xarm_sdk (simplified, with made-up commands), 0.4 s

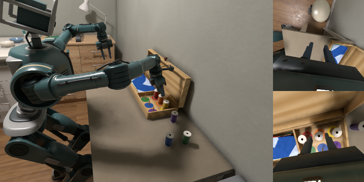R 628 -131 889, 34 0 -94, 1 -100 1, 42. L 386 301 968, 17 0 -98, 98 0 17, 36. Base. Camera 230 -833 1354, 29 81 -51, 95 -30 5
right.set_servo_cartesian([627.8, -131.4, 889.3, 179.6, -20.0, 0.6])
right.set_gripper_position(327)
left.set_servo_cartesian([385.6, 301.1, 968.2, 170.0, 0.1, 89.9])
left.set_gripper_position(281)
base.move(0.0, 0.0, 0.0)

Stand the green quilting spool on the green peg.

right.set_servo_cartesian([626.3, -132.2, 898.1, 179.6, -20.0, 0.6])
base.move(-0.1, 0.0, 0.0)
